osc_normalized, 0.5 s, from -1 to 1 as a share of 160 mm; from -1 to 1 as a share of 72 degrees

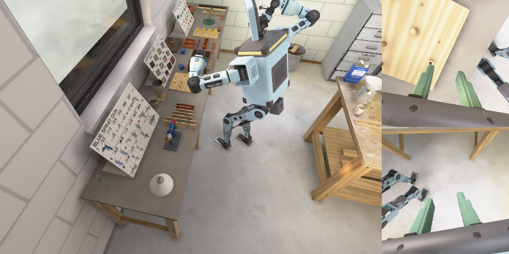R 267 -415 1163, 26 21 -94, 65 -76 1, 40. L 447 202 913, 0 1 -100, -80 -60 0, 39. Base. Camera -426 1373 2079, 39 -47 -79, -77 -64 1

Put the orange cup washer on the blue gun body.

[0.000, 0.000, 0.000, 0.000, 0.000, 0.000, 0.27, 0.000, 0.000, 0.000, 0.000, 0.000, 0.000, 0.29, 0.831, 0.050, -0.022]
